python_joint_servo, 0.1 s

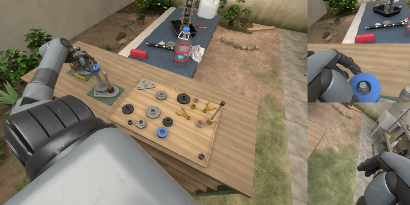R joints 5 135 -29 134 70 -17 62, 486 -380 332, 0 0 -100, 100 0 0, 96, tips 17 -13 122, 29 106 123, 6 107 125, -18 107 121. L joints -21 53 45 73 78 -63 2, 322 758 192, 27 -37 -89, -73 -68 6, 34, tips 17 -11 124, 26 -79 125, 6 -45 64, -14 -43 56. Torso joints 814. Base. Head 43 54. Camera 104 51 720, 43 40 -81, 68 -73 0
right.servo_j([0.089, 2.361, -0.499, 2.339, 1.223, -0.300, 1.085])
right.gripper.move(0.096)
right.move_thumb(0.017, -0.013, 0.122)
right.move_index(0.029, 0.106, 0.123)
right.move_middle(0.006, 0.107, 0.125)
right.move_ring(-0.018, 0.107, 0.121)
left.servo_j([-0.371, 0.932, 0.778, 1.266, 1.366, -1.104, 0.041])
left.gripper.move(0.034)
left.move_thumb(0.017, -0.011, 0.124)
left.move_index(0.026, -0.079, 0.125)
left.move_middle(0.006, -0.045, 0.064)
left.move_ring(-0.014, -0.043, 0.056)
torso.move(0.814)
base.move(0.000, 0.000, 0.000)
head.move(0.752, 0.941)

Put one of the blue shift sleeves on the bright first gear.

right.servo_j([0.089, 2.361, -0.500, 2.338, 1.223, -0.299, 1.084])
left.servo_j([-0.327, 0.902, 0.736, 1.193, 1.358, -1.060, -0.027])
left.gripper.move(0.019)
left.move_thumb(0.021, -0.038, 0.119)
left.move_index(0.024, -0.052, 0.118)
left.move_ring(-0.013, -0.043, 0.057)
